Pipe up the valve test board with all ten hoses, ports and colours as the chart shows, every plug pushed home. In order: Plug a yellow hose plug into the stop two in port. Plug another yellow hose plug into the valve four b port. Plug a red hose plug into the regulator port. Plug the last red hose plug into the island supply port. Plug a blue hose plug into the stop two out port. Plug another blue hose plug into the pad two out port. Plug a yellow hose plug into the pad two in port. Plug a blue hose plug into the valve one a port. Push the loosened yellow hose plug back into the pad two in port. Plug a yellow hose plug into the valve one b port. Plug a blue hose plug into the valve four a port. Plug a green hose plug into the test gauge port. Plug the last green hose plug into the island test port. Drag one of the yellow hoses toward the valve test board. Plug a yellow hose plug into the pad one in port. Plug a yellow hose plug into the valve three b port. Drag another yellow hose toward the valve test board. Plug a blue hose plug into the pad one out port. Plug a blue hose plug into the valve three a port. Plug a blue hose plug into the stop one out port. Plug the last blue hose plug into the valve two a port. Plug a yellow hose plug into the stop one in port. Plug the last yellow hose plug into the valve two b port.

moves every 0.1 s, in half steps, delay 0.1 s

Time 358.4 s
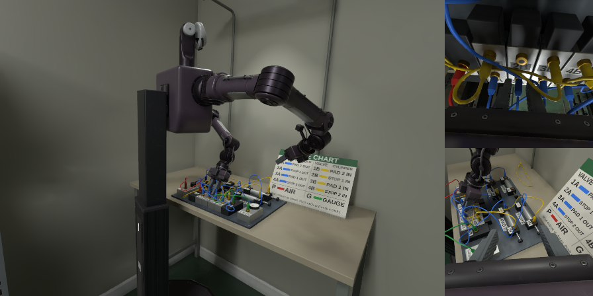C509 R572553495465556575587490548070e534481406 L490604522462581455577500436023e484511609

L511426518502500500500
L506410519504498499506
L502404532510494500500
L499408549517492503500e493432530
L497424570525490502500
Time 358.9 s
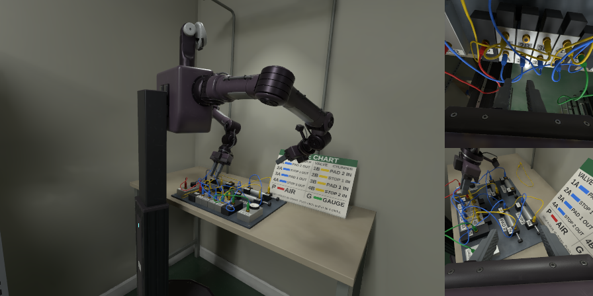C509 R572553496465556575587491548070e534481406 L493582529464584459579504439023e482499616

L494444589529486501500
L495468609531484501500e469430532
L496488623531484501500e467430528
L497498627531484501500e469430520
L495500627530484499500e465440519
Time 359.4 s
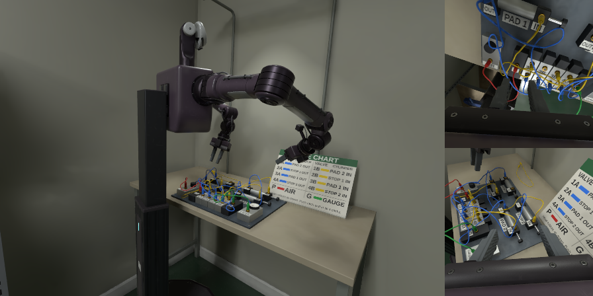C509 R572553496465556575587491548070e534481406 L492571557468592479587519454029e474480626

L497500627532484496500e459460522
L497500627531484494500e457472520
L497500629529482493500e456476516
L497498631529482493500
L497498629529482493500
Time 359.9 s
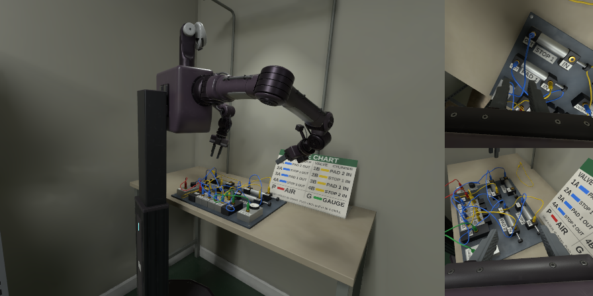C509 R572553496465556575587490548070e534481406 L492572589474596498593525473029e462468632

L495498629531484490500
L497498629530484488500
L497498629528482487500
L498508622528482487500
L499520614528484487500
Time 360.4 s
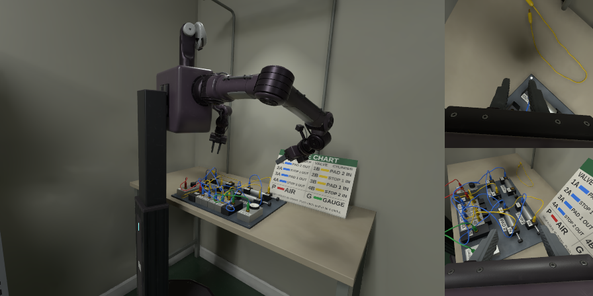C509 R572553496465556575587490548070e534481406 L492571624481596520598520496029e448467636

L498546602528484485500
L500568587527484483500e499548506
L501578571523486484500e495566507
L501574559520488486500e492572503
L497552541514492489500e490554502
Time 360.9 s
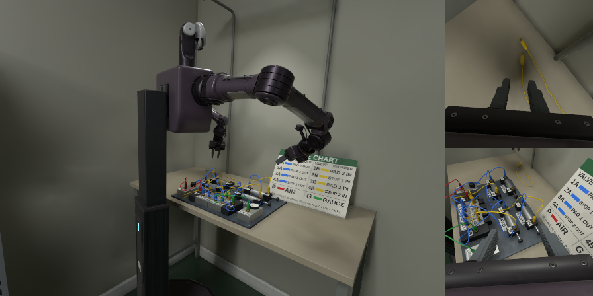C509 R572553496465556575587491548070e534481406 L492587652489590542599504516029e443476638

L498528521509496492500e496530499
L499510506
hold
hold
hold
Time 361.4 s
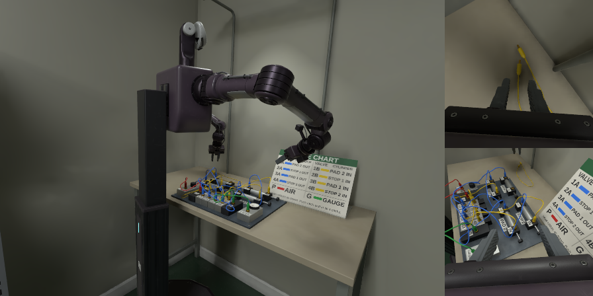C509 R572553496465556575587490548070e534481406 L492592657492588547598499519029e441484638

hold
hold
L498502498
hold
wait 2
L497512507508502501500
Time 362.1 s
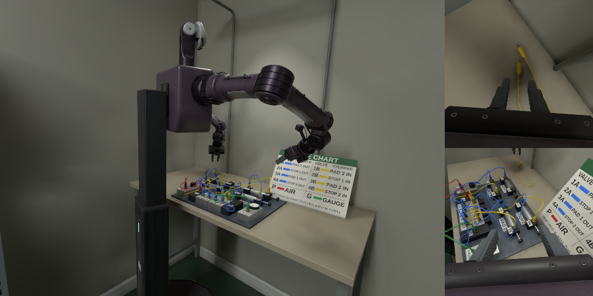C509 R572553496465556575587490548070e534481406 L492593656492588547598499519029e442484638

L495530517519502503500e529530493
L493550530532502506500e546556485
L493562538540502507500
L493566538542502507500
L494564536540504507500e553586458
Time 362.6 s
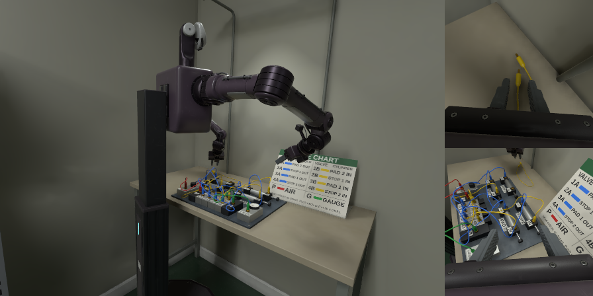C509 R572553496465556575587490548070e534481406 L491603662489575565599500517029e451494635

L494556525529502505500
L491548518517502503500
L496534513
L497522507
L498512502
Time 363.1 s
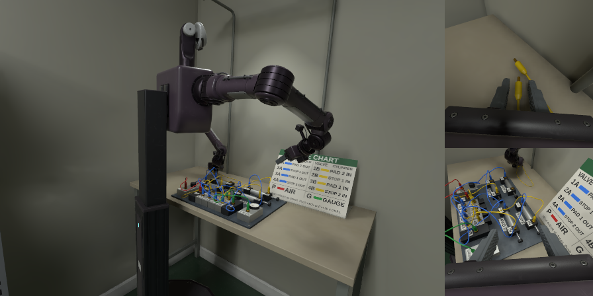C509 R572553496465556575587490548070e533481406 L490617669487558580599500515029e460510626

L498508500
L498504498
L496502499
hold
hold
L498502498498500500470
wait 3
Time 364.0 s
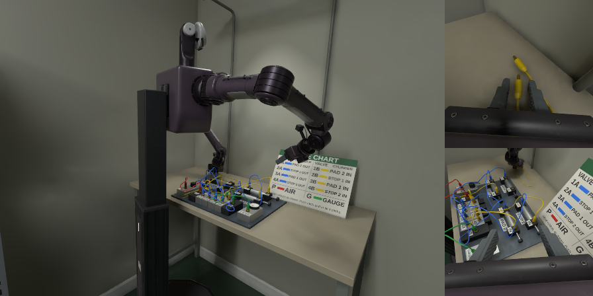C509 R572553496465556575587490548070e534481406 L490619669488558580599500515029e461512626

hold
L494502499500500500500
hold
hold
L494496501
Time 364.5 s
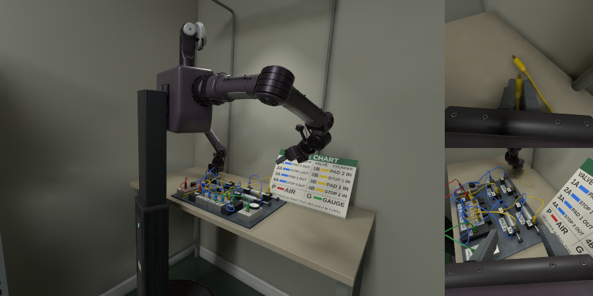C509 R572553496465556575587491548070e534481406 L491619669488558580599500515011e461512625

L494486501
L498466500
L499448496496500499500
L503434483487498498500
L510424466475498498500
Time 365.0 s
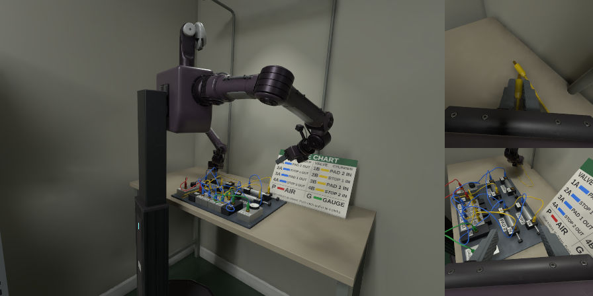C509 R572553496465556575587491548070e534481406 L490613669488560579599500515011e458507629

L517418448463500497500
L521412435453500496500e449426532
L521412427446500496500
L524414420444500496500
L527428412444502494500e473452507
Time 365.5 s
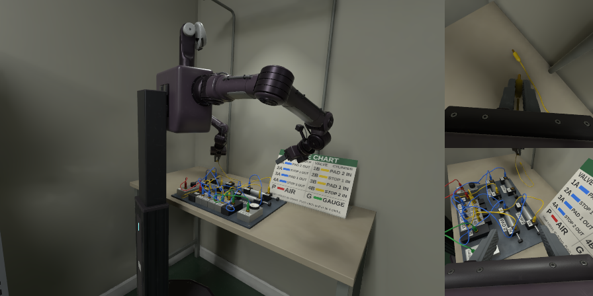C509 R572553496465556575587490548070e534481406 L496590654491584553599502515011e444489637

L533448401444502494500e495452505
L538470387444500494500e514470499
L542490376444500494500e516494497
L544498372444502492500e520514498
L543500370442502492500e524522498
